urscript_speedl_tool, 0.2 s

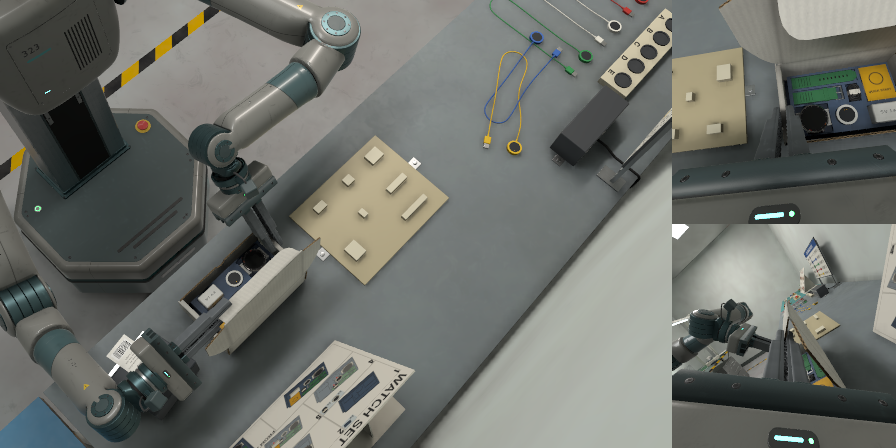R -96 1243 331, 68 0 73, 54 69 -49, 2. L -17 1343 495, 42 82 -39, -68 0 -73, 9. Base. Camera 1395, 8 93 37, 100 -8 0

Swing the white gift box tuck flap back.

speedl(in_tool([0.003, 0.025, 0.000, 0.00, 0.01, -0.58]), a=5) # right
rq_move(255) # right
speedl(in_tool([0.000, 0.000, 0.000, 0.00, 0.00, 0.00]), a=5) # left
rq_move(255) # left
set_base([0.000, 0.000, 0.00])
